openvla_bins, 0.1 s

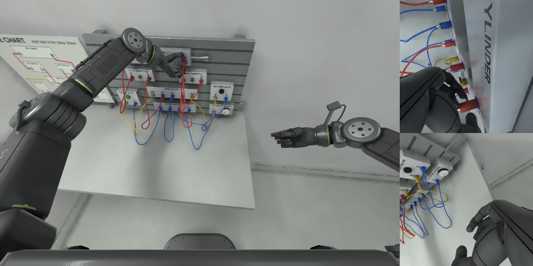R 238 6 496, -99 7 8, 8 5 100, 14, tips 14 21 91, 14 58 92, 5 37 62, -8 34 56, -18 33 50. L -54 -268 586, 89 -34 30, -1 -68 -74, 14, tips 14 -21 91, 14 -59 92, 5 -36 62, -9 -33 55, -18 -33 50. Base. Head 0 52. Camera 612, 0 -62 -78

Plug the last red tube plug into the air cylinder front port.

128 128 128 128 128 128 46 128 128 128 128 128 128 128 128 128 128 128 128 128 128 128 121 134 123 128 128 128 45 128 128 128 128 128 128 128 128 128 128 128 128 128 128 128 128 128 128 128 128
